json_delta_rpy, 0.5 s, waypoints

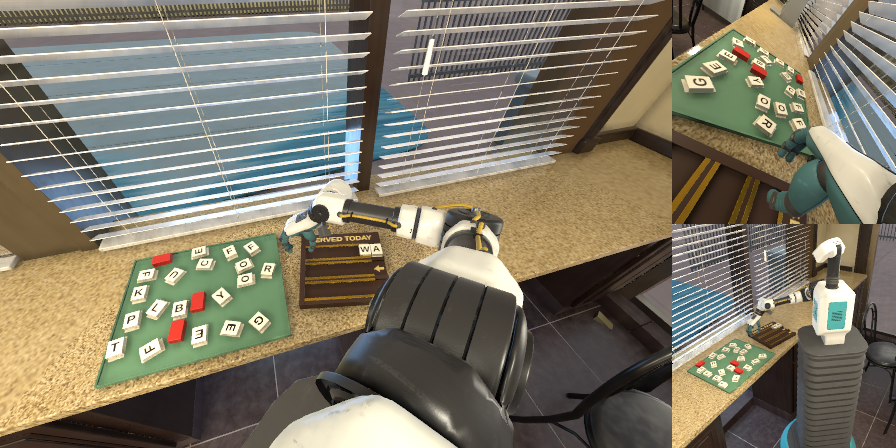R 400 -420 61, -1 2 -100, 86 51 0, 47, tips 15 16 125, 24 77 126, 6 78 125, -10 40 66, -21 39 60. Base. Head -56 46. Camera 35 -73 676, 39 -57 -72, -83 -56 0

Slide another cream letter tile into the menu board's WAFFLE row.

{"arm": {"position": {"x": 67.8, "y": 39.9, "z": -0.3}, "rotation": {"roll": -0.7, "pitch": -0.6, "yaw": -44.8}, "thumb": {"thumb_x": -0.1, "thumb_y": 0.2, "thumb_z": 0.0}, "index": {"index_x": 0.0, "index_y": 0.2, "index_z": 0.0}, "middle": {"middle_x": 0.0, "middle_y": -0.5, "middle_z": 0.0}, "ring": {"ring_x": -0.1, "ring_y": -0.3, "ring_z": -0.3}, "little": {"little_x": -0.5, "little_y": 0.2, "little_z": -0.1}}, "base": {"forward": -0.1, "left": 0.2, "turn_left": 0.0}, "head": {"pan": 0.1, "tilt": 0.0}}
